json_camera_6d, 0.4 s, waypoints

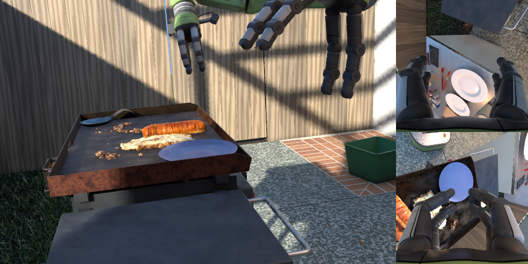R -10 -179 1149, 16 93 -33, -14 -31 -94, 24, tips 18 -20 147, 18 20 147, -18 20 147, -18 -20 147. L 129 -85 547, -38 92 2, 80 33 50, 126, tips 18 74 147, 18 -74 147, -18 -74 147, -18 74 147. Camera 1212, -8 -97 -24
{"right": {"position": [-0.010, -0.179, 1.149], "rotation": [0.976, -0.201, -0.084, -0.144, -0.306, -0.941], "gripper": 0.024, "thumb": [0.018, -0.020, 0.147], "index": [0.018, 0.020, 0.147], "middle": [-0.018, 0.020, 0.147], "ring": [-0.018, -0.020, 0.147]}, "left": {"position": [0.129, -0.085, 0.547], "rotation": [-0.456, -0.205, 0.866, 0.803, 0.326, 0.500], "gripper": 0.126, "thumb": [0.018, 0.074, 0.147], "index": [0.018, -0.074, 0.147], "middle": [-0.018, -0.074, 0.147], "ring": [-0.018, 0.074, 0.147]}}

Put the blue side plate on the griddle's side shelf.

{"right": {"position": [-0.048, -0.176, 1.134], "rotation": [0.935, -0.158, 0.318, 0.237, -0.389, -0.890], "gripper": 0.024, "thumb": [0.018, -0.020, 0.147], "index": [0.018, 0.020, 0.147], "middle": [-0.018, 0.020, 0.147], "ring": [-0.018, -0.020, 0.147]}, "left": {"position": [0.129, -0.085, 0.547], "rotation": [-0.456, -0.206, 0.866, 0.803, 0.325, 0.500], "gripper": 0.126, "thumb": [0.018, 0.074, 0.147], "index": [0.018, -0.074, 0.147], "middle": [-0.018, -0.074, 0.147], "ring": [-0.018, 0.074, 0.147]}}
